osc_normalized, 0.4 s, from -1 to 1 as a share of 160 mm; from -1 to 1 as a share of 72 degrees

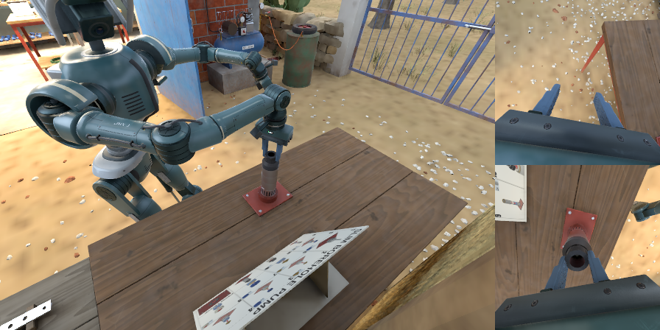R 576 -54 225, 0 0 -100, -94 34 0, 37. L 533 441 195, 47 20 -86, 40 -91 1, 64. Base. Camera 602 -638 725, -14 71 -69, 98 18 -1

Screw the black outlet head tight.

[0.015, 0.001, 0.006, 0.000, 0.000, -0.044, 0.51, 0.000, 0.000, 0.000, 0.000, 0.000, 0.000, -0.16, 0.000, 0.000, 0.000]
